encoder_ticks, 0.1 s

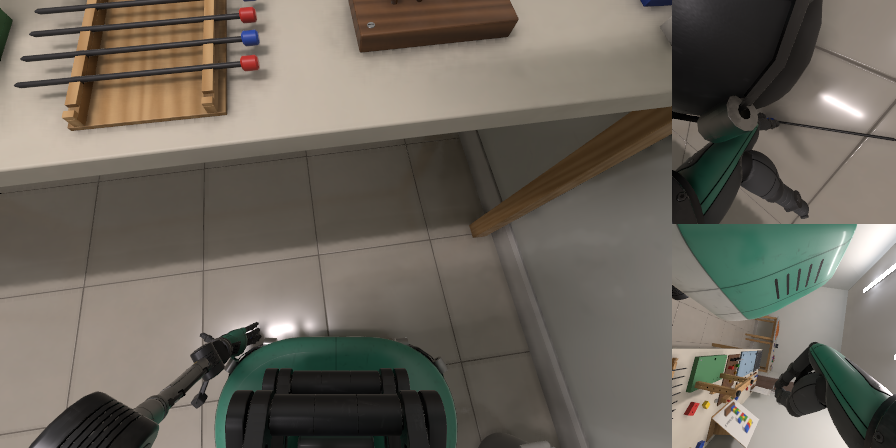R joints 123 4 -10 91 105 -98 -61, 423 18 1174, 42 75 -51, -83 55 13, 0, tips 14 38 123, 19 49 125, 6 44 68, -10 41 60, -21 40 55. L joints 21 12 -26 23 -30 -2 -46, 223 337 67, 31 62 -72, 7 74 67, 96, tips 15 12 123, 23 -124 115, 5 -153 102, -17 -142 101, -40 -123 85. Torso joints 23. Base. Head 0 43. Camera 275 0 981, 32 0 -95, 0 -100 0
3453,2097,1930,3081,3247,934,1352,0,14,38,123,19,49,125,6,44,68,-10,41,60,-21,40,55,2290,2183,1749,2310,1705,2021,1519,96,15,12,123,23,-124,115,5,-153,102,-17,-142,101,-40,-123,85,23,0,0,2048,2048,2537

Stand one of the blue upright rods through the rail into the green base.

3453,2097,1930,3081,3247,934,1352,0,14,40,122,18,51,125,6,44,69,-10,41,60,-21,39,55,2300,2168,1796,2282,1673,2037,1502,96,16,12,123,24,-125,114,5,-153,102,-17,-142,101,-40,-123,85,23,0,0,2048,2048,2537
